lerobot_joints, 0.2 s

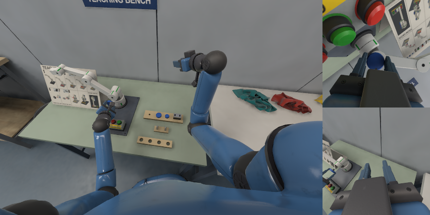R joints 7 37 134 21 -109 -8, 603 -202 1188, 85 24 -47, 30 -95 6, 36. L joints 3 1 114 1 -49 127, 634 240 906, 92 3 -39, 29 62 73, 50. Torso joints 589. Base. Camera 103 -14 1507, 59 -11 -80, -19 -98 0
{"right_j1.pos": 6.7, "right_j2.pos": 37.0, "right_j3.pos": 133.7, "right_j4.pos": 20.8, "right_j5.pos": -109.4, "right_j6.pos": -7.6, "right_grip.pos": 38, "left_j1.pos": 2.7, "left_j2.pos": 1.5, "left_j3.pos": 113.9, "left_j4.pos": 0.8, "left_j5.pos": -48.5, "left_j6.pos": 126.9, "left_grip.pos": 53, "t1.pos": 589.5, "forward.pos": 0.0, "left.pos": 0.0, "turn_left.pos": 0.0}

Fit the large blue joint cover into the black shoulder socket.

{"right_j1.pos": 6.7, "right_j2.pos": 37.0, "right_j3.pos": 133.7, "right_j4.pos": 20.8, "right_j5.pos": -109.4, "right_j6.pos": -7.6, "right_grip.pos": 38, "left_j1.pos": 3.3, "left_j2.pos": 1.0, "left_j3.pos": 113.2, "left_j4.pos": 0.6, "left_j5.pos": -45.2, "left_j6.pos": 130.1, "left_grip.pos": 43, "t1.pos": 589.5, "forward.pos": 0.0, "left.pos": 0.0, "turn_left.pos": 0.0}
